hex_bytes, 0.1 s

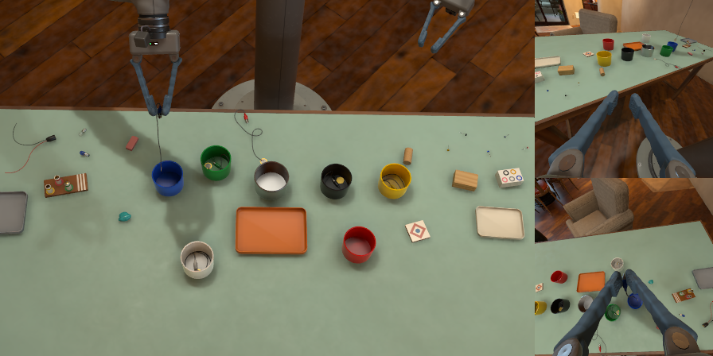R -193 1229 825, 4 72 -70, -100 0 -6, 8. L 483 1479 1219, -50 42 -76, -82 5 57, 23. Camera 2422, 3 88 47, 100 -3 0

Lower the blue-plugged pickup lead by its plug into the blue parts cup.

80681B803800800800F3E800800800800800800D03
